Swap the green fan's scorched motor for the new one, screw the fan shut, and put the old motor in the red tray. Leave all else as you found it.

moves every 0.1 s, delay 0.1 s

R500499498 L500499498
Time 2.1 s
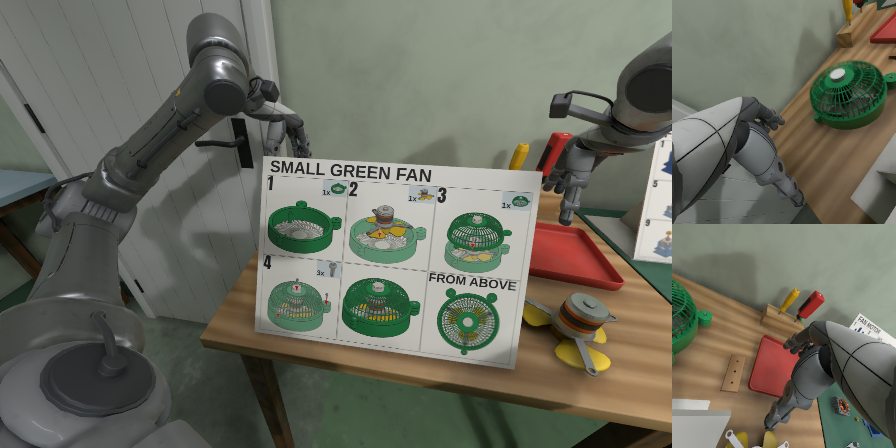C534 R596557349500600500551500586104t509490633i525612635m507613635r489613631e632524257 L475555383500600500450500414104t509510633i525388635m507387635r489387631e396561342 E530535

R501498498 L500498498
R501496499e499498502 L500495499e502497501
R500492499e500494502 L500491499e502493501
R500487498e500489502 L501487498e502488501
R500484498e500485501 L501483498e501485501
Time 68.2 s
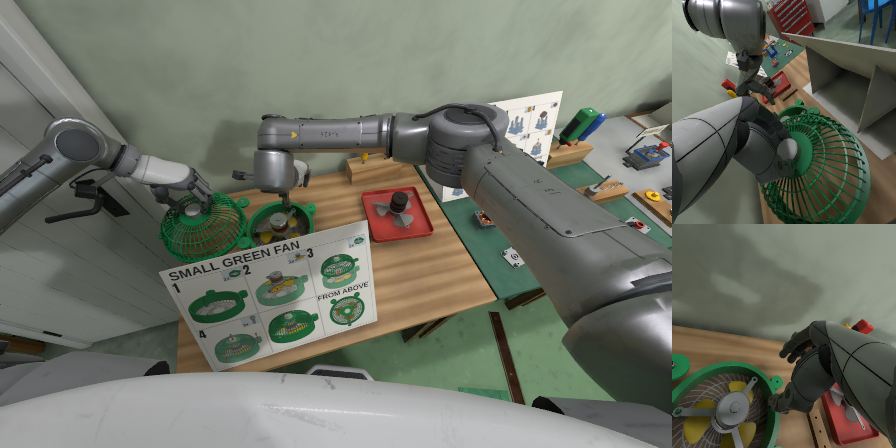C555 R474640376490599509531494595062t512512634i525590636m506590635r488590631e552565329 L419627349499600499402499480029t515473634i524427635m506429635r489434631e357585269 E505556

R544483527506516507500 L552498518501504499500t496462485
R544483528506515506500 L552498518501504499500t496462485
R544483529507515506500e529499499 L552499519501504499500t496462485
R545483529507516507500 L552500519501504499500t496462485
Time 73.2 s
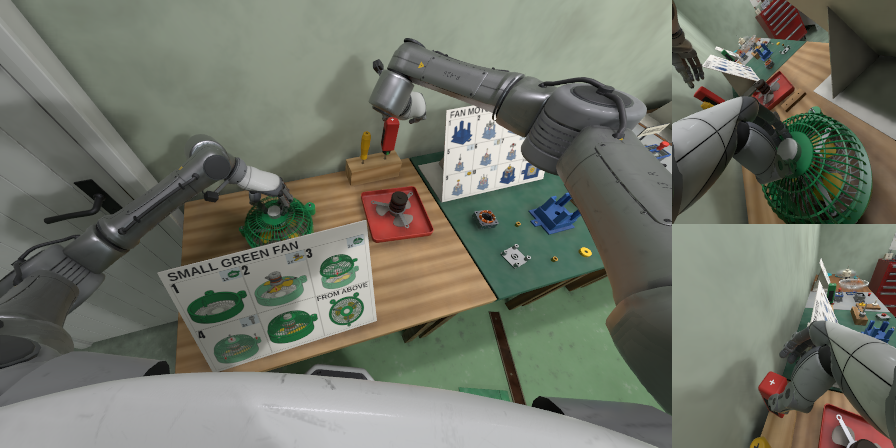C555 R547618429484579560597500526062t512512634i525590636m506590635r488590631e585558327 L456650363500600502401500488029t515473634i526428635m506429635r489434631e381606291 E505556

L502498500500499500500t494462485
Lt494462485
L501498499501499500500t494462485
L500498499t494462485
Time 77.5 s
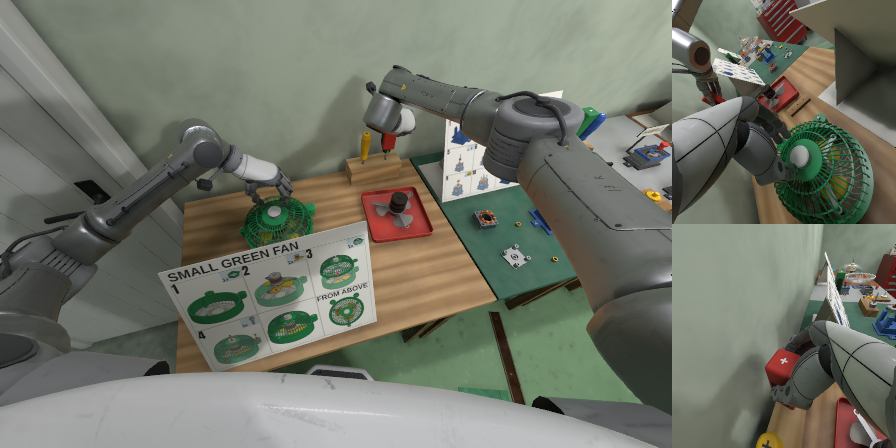C556 R545630435484579559596500527036t514523634i525575635m506576635r488572631e573561329 L456640363500600503401500488037t514477634i525423635m506424636r489423631e379602292 E505556

R500446497500499501500t504541485 L500498498499500499500t501497500i500505500m500506500r500505500
R497445491500497501500t504541485 L498498501496500496500t501497500i500505500m500506500r500505500
R492453482500494500500t504541485 L496497505493499493500t501497501i500505500m500506500r500505500
R485468468500490500500t504541485 L495497508490499490500t501497501i500505500m500506500r500505500
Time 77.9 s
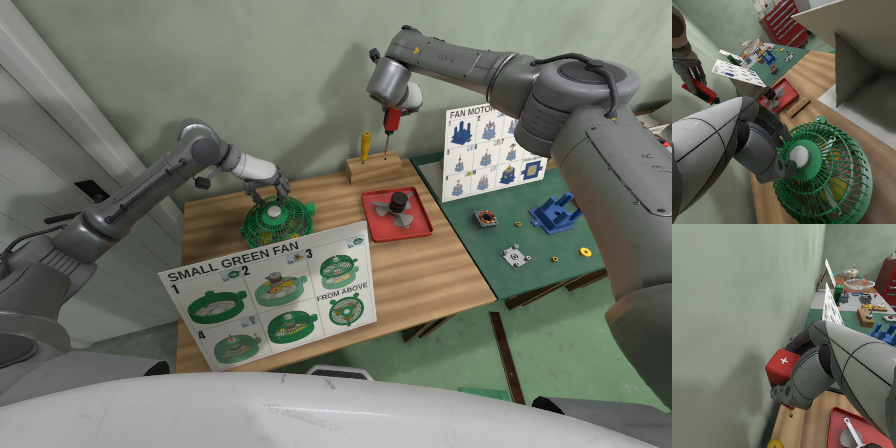C555 R543610432481579559595500531036t514523634i525575635m506576635r488572631e581549329 L456640364505600497401504487027t515473634i525430635m506431636r489429631e379602293 E505556

R478481455500486500500t504541485 L494496509487499489500t501496500i500505500m500506500r500505500
R476488448500484500500t504541485e533491489 L493495510486499488500t501494500i500505500m500506500r500505500
R475489447500484501500t504541485 L493496510486498488500t501494500i500505500m500506500r500505500
R475490447499484501500t504541485 L492496510487498487500t501495500i500506500m500506500r500505500
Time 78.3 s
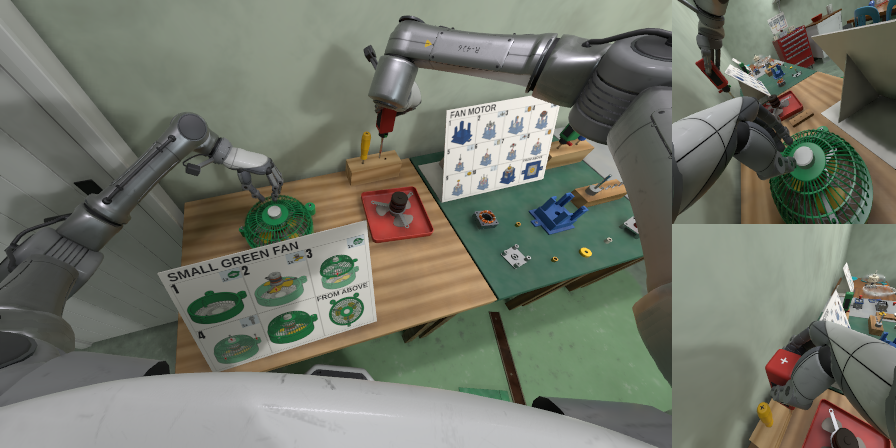C556 R533604413470578554587500549036t514523634i525575635m506576635r488572631e594542324 L453638368522595479403518484014t516467635i525436636m506439636r489436631e382601297 E505556

R474489448499484501500t503541485r501493498 L492496509487498487500t501495500i500506500m500506500r500505500
R474490448500483500500t503541485 L493497509486499488500t501495500i500506500r500505500
R474490448500483500500t503541485 L494499509486499488500t501495500i500506500m500503499r500505500
R475490448499483500500t503541485 L496507507488499489500t501495500r500504500
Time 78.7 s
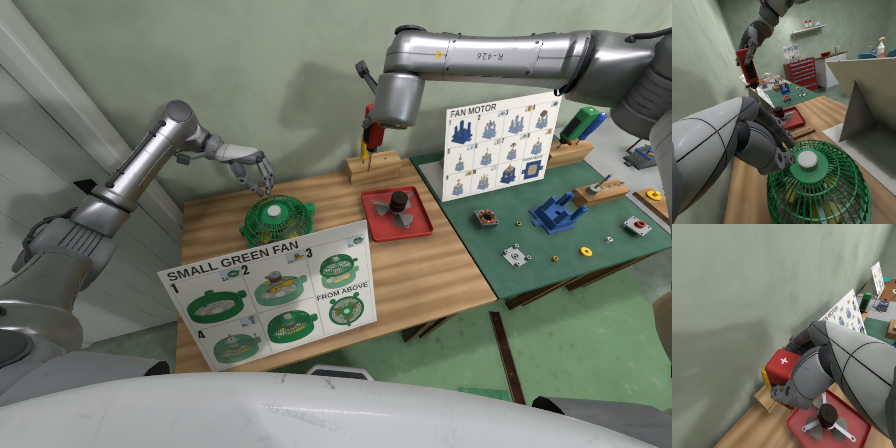C555 R522600392458578546574499568036t514523634i525575635m506576635r489572631e602538321 L451636371539584462408532477001t517461635i525443636m506445636r489442632e388601303 E505556

R474490448499484501500t503541485 L498516504491499491500t501495500
R474490447500484501500t503541485 L501524499494499496500t501495500
R472491450500483501500t503541485 L503527496498500499500t501493498i499504498m500502499
R469495458500481500500t503541485 L502524496t502481492i497511495m500505497
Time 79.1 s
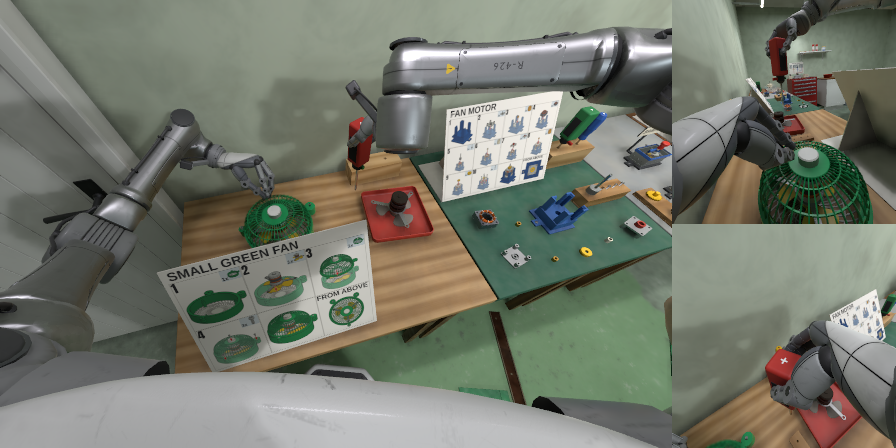C556 R511597372448578536557500582036t514523634i525575635m506576635r489572631e604535319 L451645372546576454411537473000t517456635i525445636m506445635r489444631e394604305 E505556

R465501472500480500500t503541485 L502518498t502483493i497510496m500505498
R461511494499480500500t503541485 L501513499t501491496i498506497m500502499
R459519515499480501500t503541485e479512511 L500514498t500500499i500502499m500500501
R460524530499481501500t503541485 L500514499
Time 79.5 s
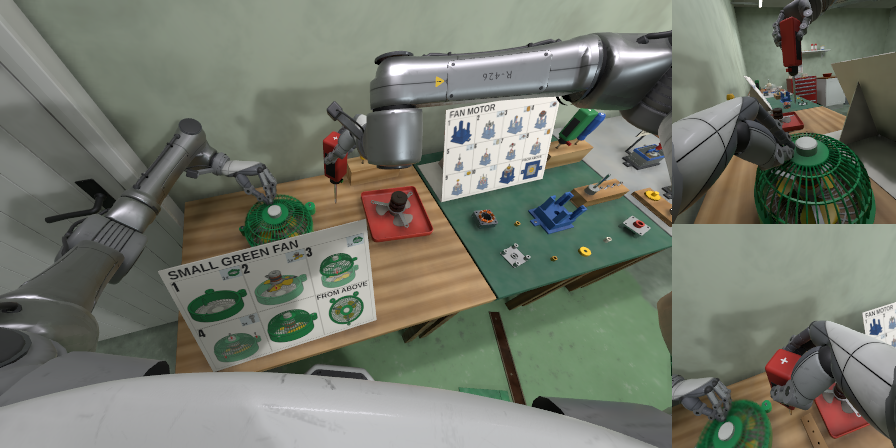C555 R494601368441578520532500595036t514523634i525575635m506576635r489572631e598539324 L451649373546577456412539474000t518455633i525445635m507447635r490444631e396606308 E505556

R462525537500483501500t503541485 L501514499r499501501
R466528537500485500500t503541485
R471528532501488500500t503541485
R482527520501492501500t503541485
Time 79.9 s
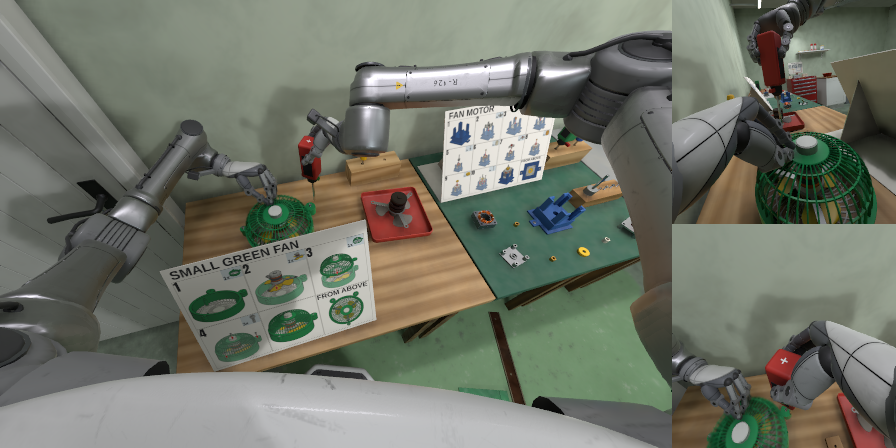C555 R480613381438578507511500599036t514523634i525575635m506576635r489572631e587545329 L451650374547577457412539474000t518456633i525445635m507447635r490443630e397606308 E505556

R493523509t503541485
R499512503t503541485
R501504501t503541485
R501499500500500500500t503541485 L501513496
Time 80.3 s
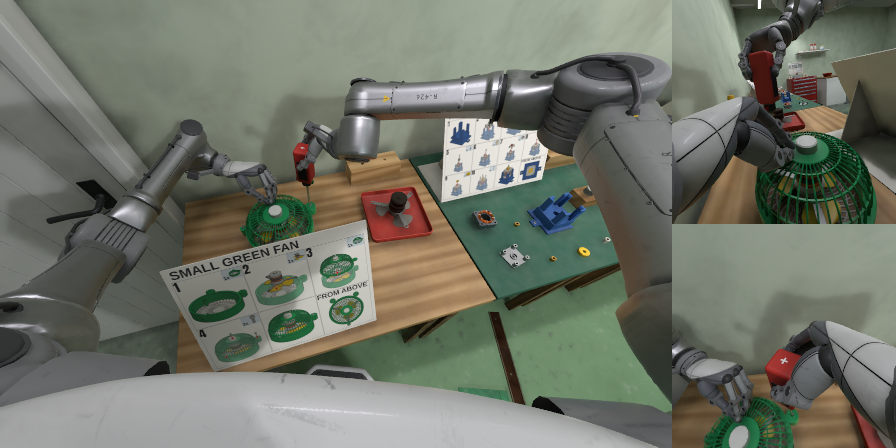C555 R478619383437578505508500600036t514523634i525575635m506576635r489572631e584550329 L451650374547577457412539474000t518456633i525445635m507447635r490443631e396606308 E505556

Rt503541485 Lt500497500i499503499
Rt503541485
R500499501t503541485
Rt503541485 Lt500496499
R500502503t503541485
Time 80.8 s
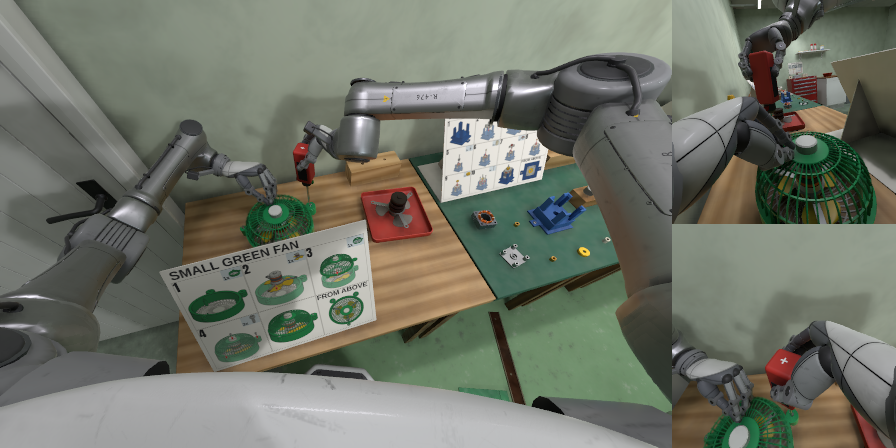C555 R478619383437578505508500600036t514523634i525575635m506576635r489572631e584550329 L451650374547577457412539474000t518456634i525445635m507447635r490442631e396606308 E505556

R500505506500500499500t503541485 Lt500497499
R500506506t503541485 Lt500497499
R501505504t503541485 Lt500497499
R501505501t503541485 Lt500497499
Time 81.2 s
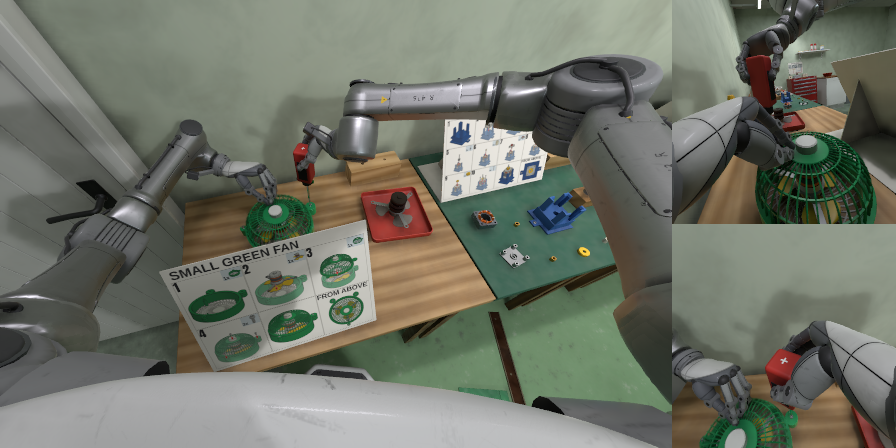C555 R478621385438578505508500600036t514523634i525575635m506576635r489572631e583551330 L451650374547577457412539474000t518456634i525445635m507446635r490442631e396606308 E505556

R501504500t503541485 Lt500497499
R500504500t503541485 Lt500497499
R501505501t503541485 Lt500497499
R501506501t503541485 Lt500497499
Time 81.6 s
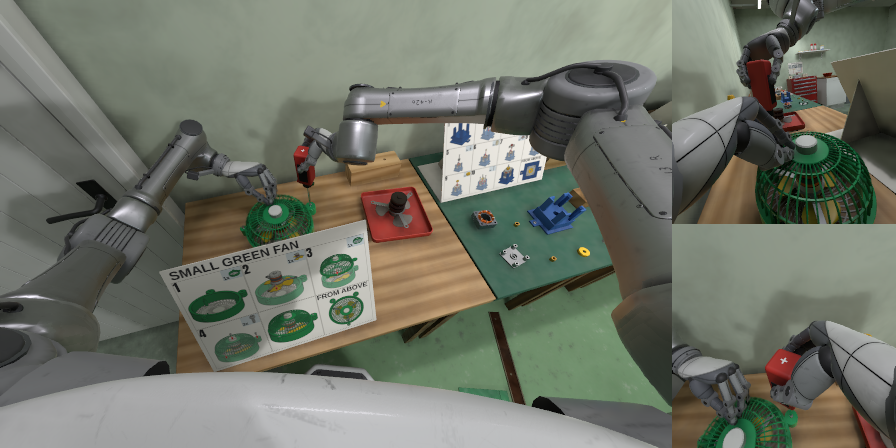C555 R478623385438578505508500600036t514523634i525575635m506576635r489572631e583552330 L451650374547577457412539474000t518456634i525445635m507446635r490442631e396606308 E505556

R501507500t503541485 Lt500497499
R501508500t503541485 Lt500497499
Rt503541485 Lt500497499
Rt503541485 Lt500497499
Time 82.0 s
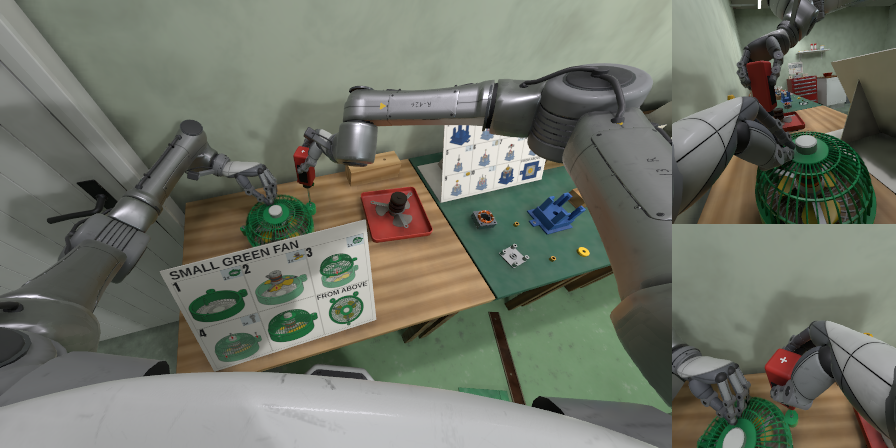C555 R478624385438578505508500600036t514523634i525575635m507576635r489572631e583553330 L451650374547577457412539474000t518456634i525445635m507446635r490442631e397606309 E505556

Rt503541485 Lt500497499
Rt503541485 Lt500497499
Rt503541485 Lt500497499
Rt503541485 Lt500497499
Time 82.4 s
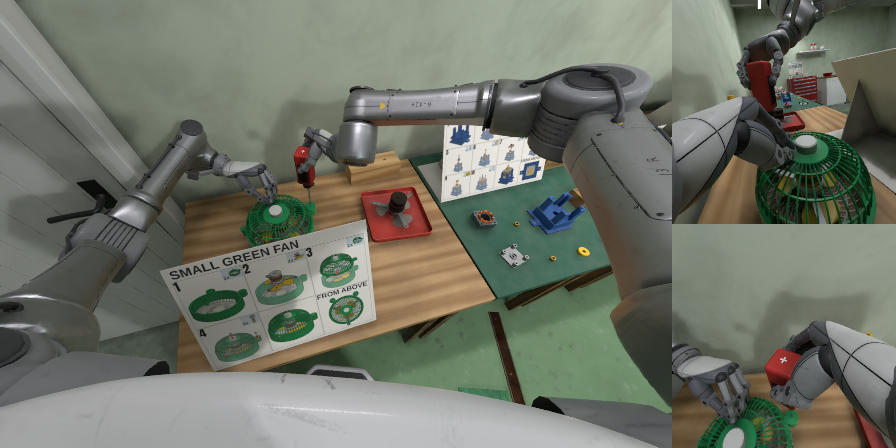C555 R478624385438578505508500600036t514523634i525575635m507576635r489572631e583553330 L451650374547577457412539474000t518456634i525445635m507446635r490442631e397606309 E505556

Rt503541485 Lt500497499
R501508501t503541485 Lt500497499
Rt503541485 Lt500497499
Rt503541485 Lt500497499
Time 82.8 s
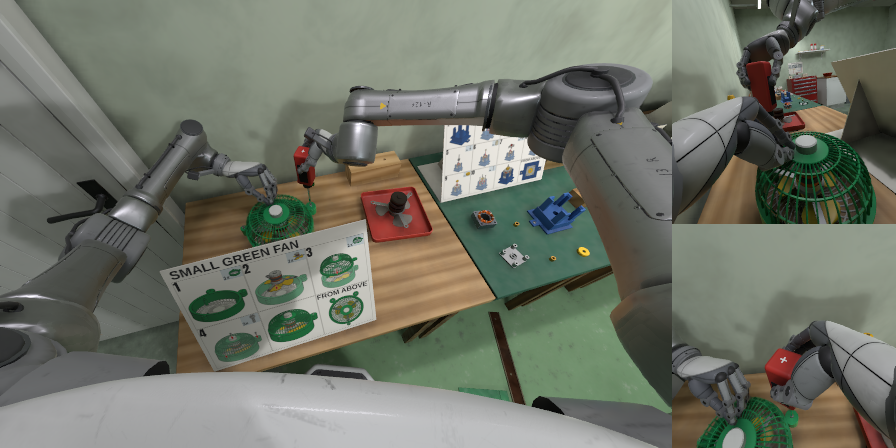C555 R478624386438578505508500600036t514523634i525575635m507575635r489572631e582553330 L451650374547577457412539474000t518456634i525445635m507446635r490442631e397606309 E505556

R501508500t503541485 Lt500497499
Rt503541485 Lt500497499
Rt503541485 Lt500497499
R501508500t503541485 Lt500497499
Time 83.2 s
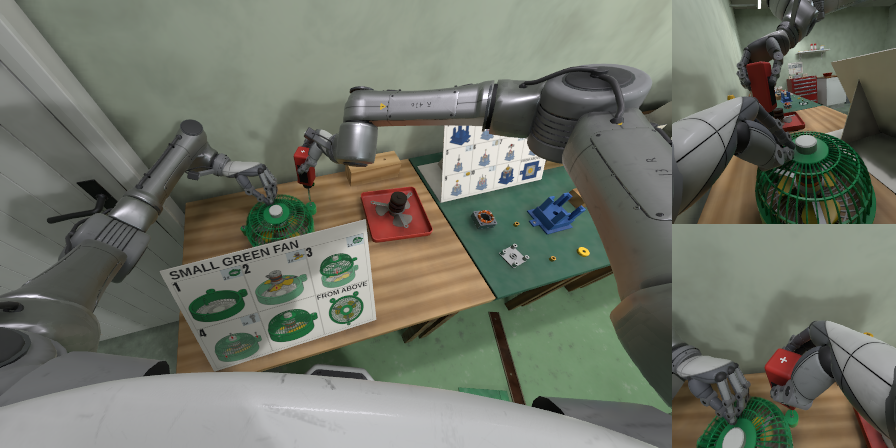C555 R478624385438578505508500600036t514523634i525575635m507575635r489572631e582553330 L451650374547577457412539474000t518456634i525445635m507446635r490441631e397606309 E505556

Rt503541485 Lt500497499
Rt503541485 Lt500497499
R501508501t503541485 Lt500497499
Rt503541485 Lt500497499
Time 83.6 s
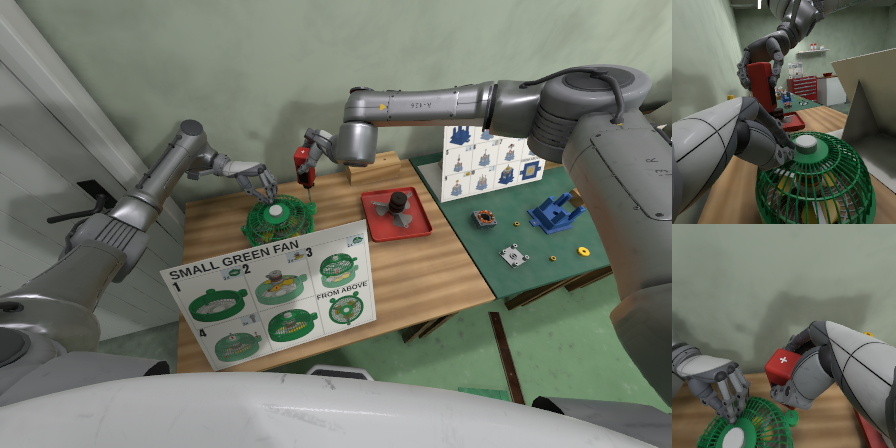C555 R478624385438578505508500600036t514523634i525575635m507575635r489572631e583553330 L451650374547577457412539474000t518456634i525445635m507447635r490441631e397606309 E505556

Rt503541485 Lt500497499
Rt503541485
Rt503541485
Rt503541485
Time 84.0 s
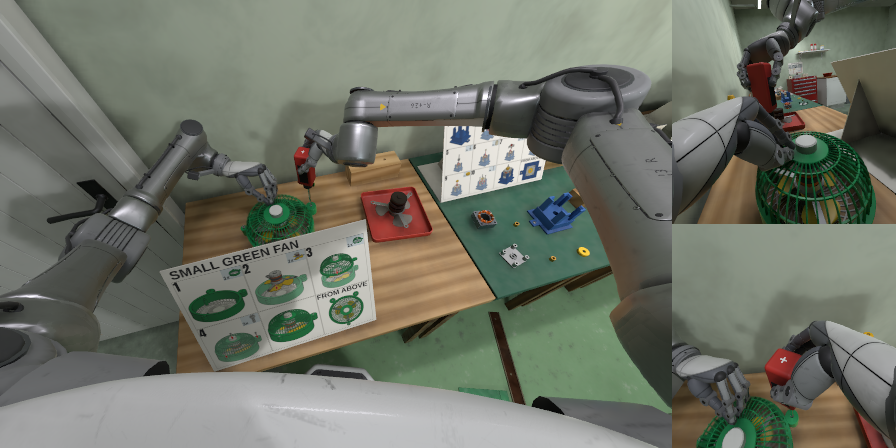C555 R478624386438578505508500600036t514523634i525575635m507575635r489572631e582553330 L451650374547577457412539474000t518456634i525445635m507447635r490441631e397606309 E505556

Rt503541485
Rt502541484
Rt502541485
Rt502541485
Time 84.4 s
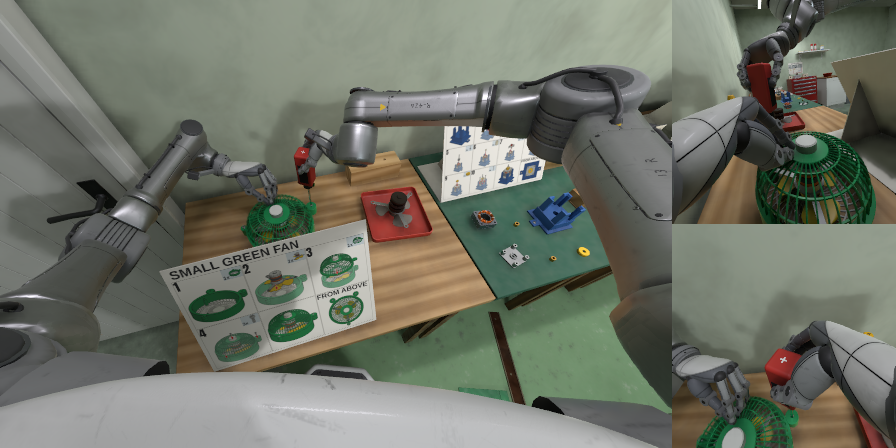C555 R478625385438578505508500600036t514523634i525575635m507576635r489572631e582553330 L451650374547577457412539474000t518456634i525445635m507447635r490441631e397606308 E505556

Rt502541485
Rt502541485
Rt502541485
Rt502541485
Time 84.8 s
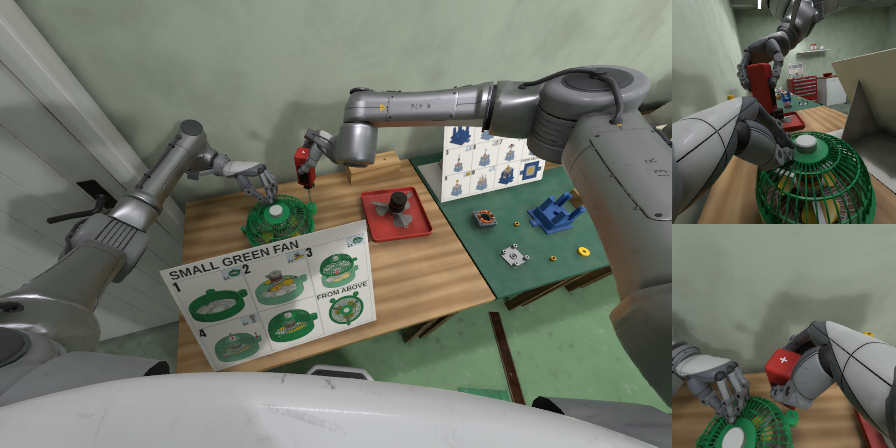C555 R478625385438578505507500600036t514524634i526576635m507576635r489573631e582553330 L451650374547577457412539474000t518456634i525445635m507447635r490441631e397606308 E505556

R500507500t502540485i497477493
Rt502540485r499491497
Rt502539485
Rt502539485
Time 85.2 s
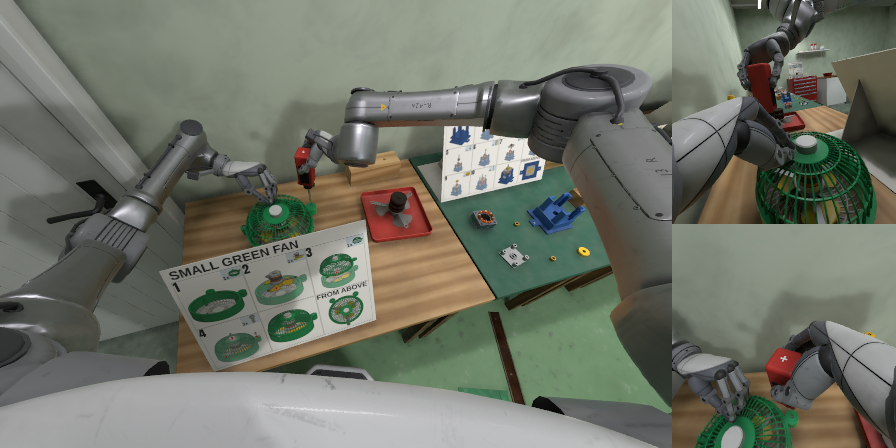C555 R478625385438578504506500600036t514524633i526576636m507576635r489573631e582553330 L451650374547577457412539474000t518456634i525445635m507447635r490441631e396606308 E505556

Rt502539485
Rt502539486
Rt502539486
R500506501t502540486
R500503501t502540486
R500500501t502539486
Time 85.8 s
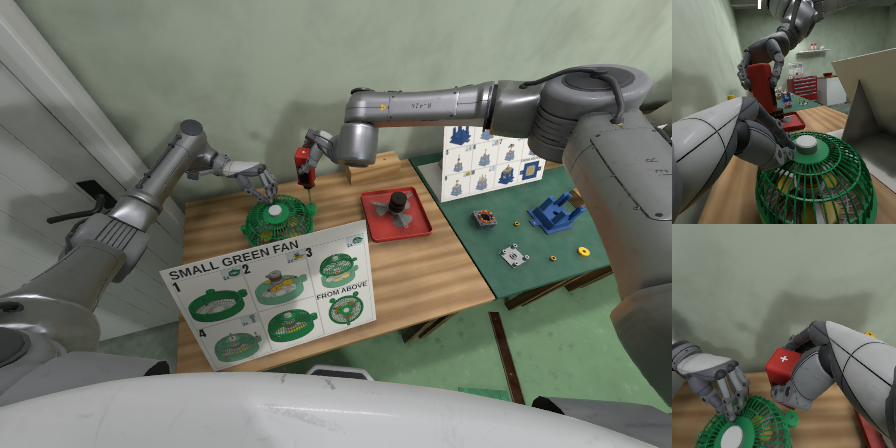C555 R478625385438578504506500600036t514524633i526576636m507576635r489573631e583553330 L451650374547577457412539474000t518456634i525445635m507447635r490441631e396606308 E505556

R499499501500497500500t502540486
R499499501500491500500t502540486
R499499500500488500500t502540486
R499498501500489500500t502540485e491479503
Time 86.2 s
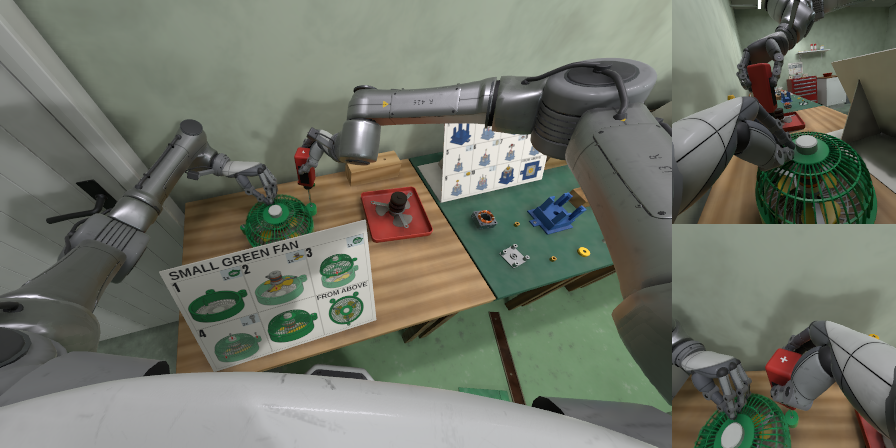C555 R478624385438578498498500600036t514524634i526575636m507576635r488572631e582549330 L451650374547577457412539474000t518456634i525445635m507447635r490441631e396606308 E505556

R500495501500493500500t502540485r501493498
R501491501t502540485
R505486496501499500500t502540486
R509482490500499500500t502540486
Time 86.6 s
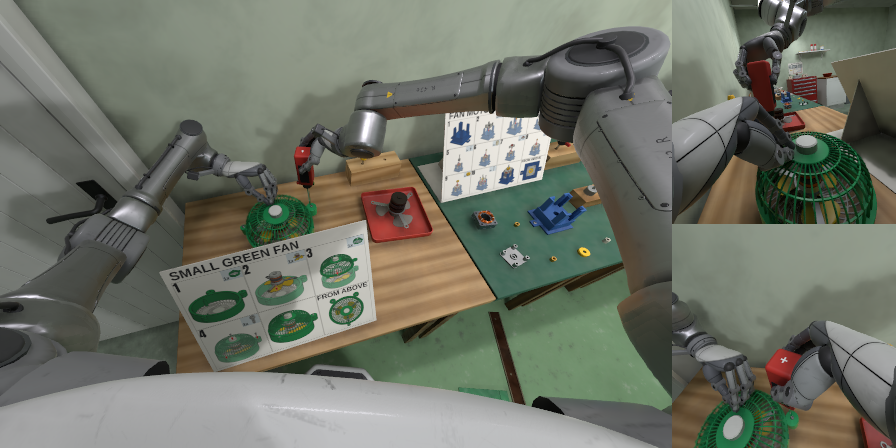C555 R478622384438578493489500599036t514523634i526575636m506576635r489572631e582543330 L451650374547577457412539474000t518456634i525445635m507446635r490440632e397606308 E505556

R517485477t502540485
R522493464500498500500t502541485
R519500453500497500500t502541485
R510501449499496500500t502541485
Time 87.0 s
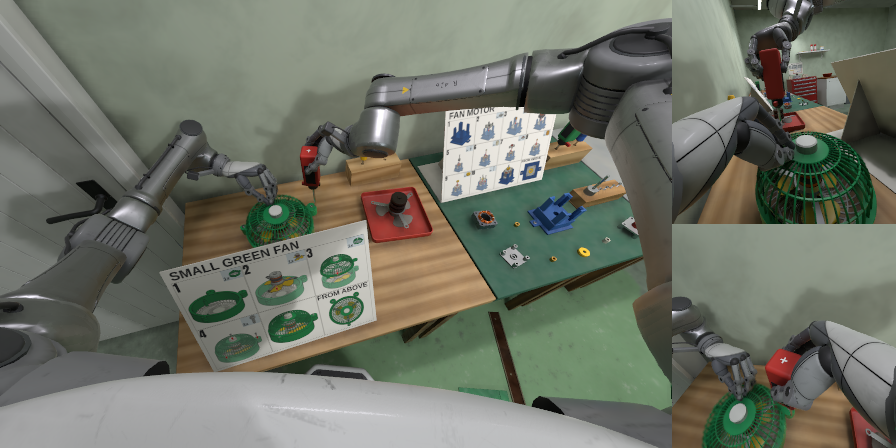C555 R485618374439579493487499599036t514523634i526575636m507576635r489572631e595543326 L451650374547577457412539474000t518456634i525445635m507447635r490440632e396606308 E505556

R496501450499497500500t502540485
R486502454499497500500t502540485e502514499
R484506465t502540485e495514502
R488510477499498500500t502540485e494513502
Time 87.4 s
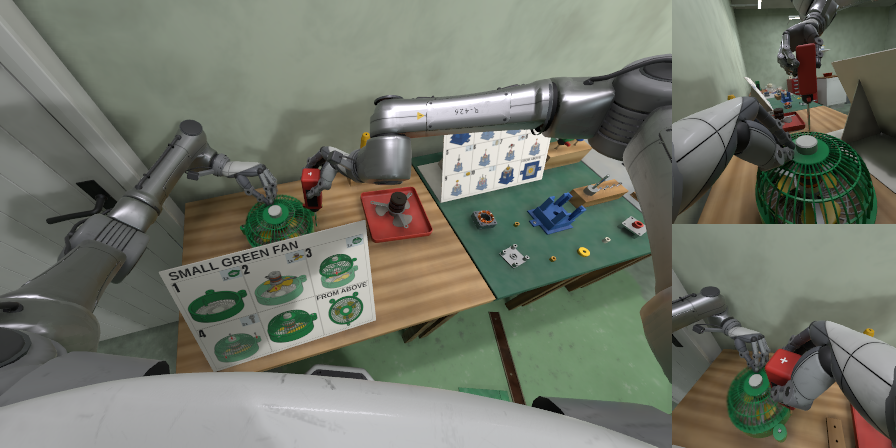C555 R483618354439578490484500599036t514523634i526575636m507576635r489572631e598549324 L451650374547577457412539474000t518456634i525445635m507446635r490441631e396606308 E505556

R494508489t502541485
Rt502541485
Rt502540485
Rt502540485
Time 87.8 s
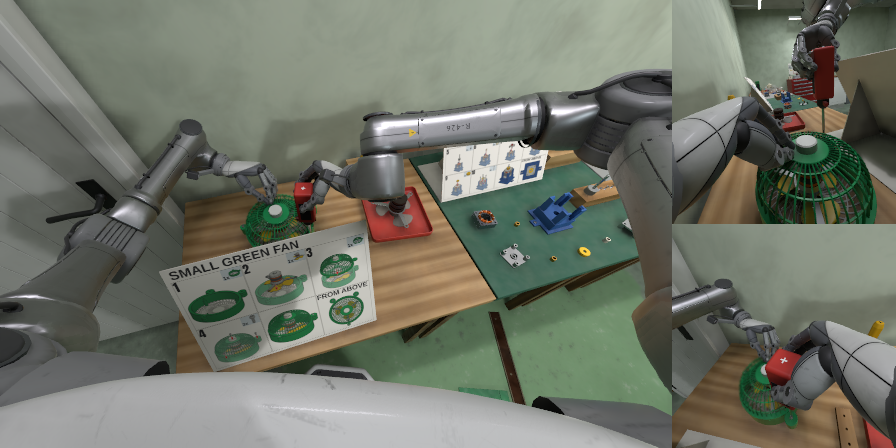C555 R480621350439578489482500598036t514523634i526575636m507576635r489572631e597552324 L451650374547577457412539474000t518456634i525445635m507446635r490441631e396606308 E505556

Rt502540485
Rt502541485
R500500501t502540485
R499501502t502540485
Rt502540485
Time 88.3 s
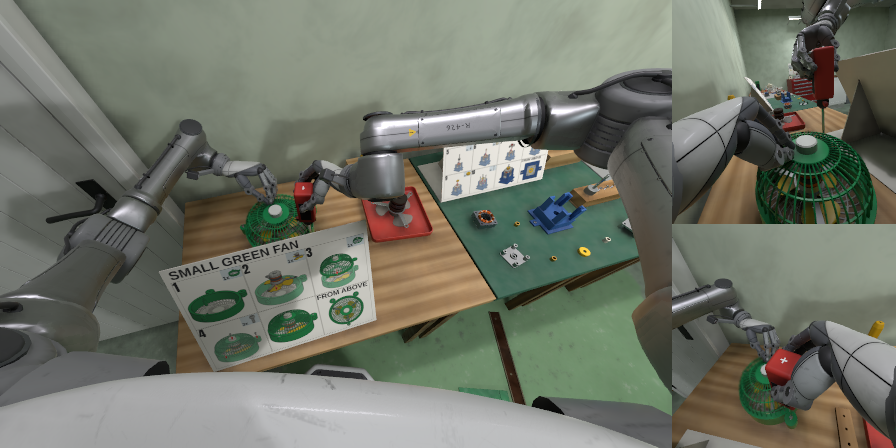C555 R480621350439578489482500598036t514523634i526575636m507576635r489572631e597552325 L451650374547577457412539474000t518456634i525445635m507446635r490441631e396606308 E505556

R500500501t502540485
Rt502540485
Rt502540485
Rt502540485
R501500498t502540485
R502502497501500501500t502540485
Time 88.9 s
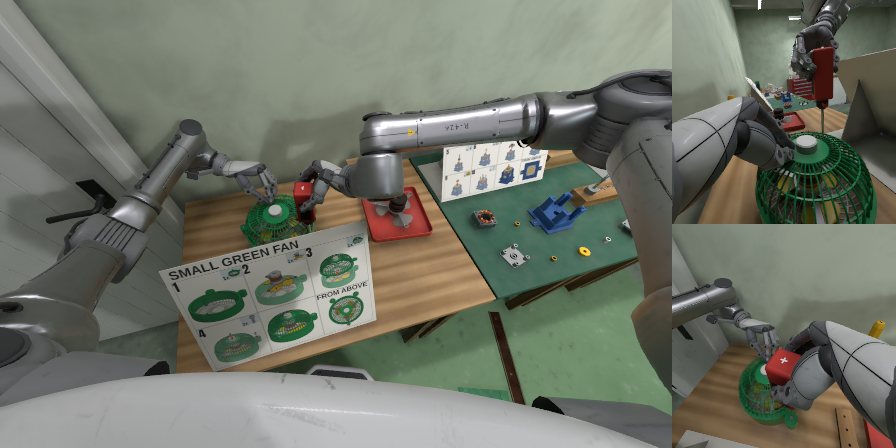C555 R480621350439578489482500598036t514523634i526575636m507576635r489572631e597552325 L451650374547577457412539474000t518456634i525445635m507446635r490440631e396606308 E505556

R502503497t502540485
R501505499t502540485
R501505500t502540485
R500506500t502540485
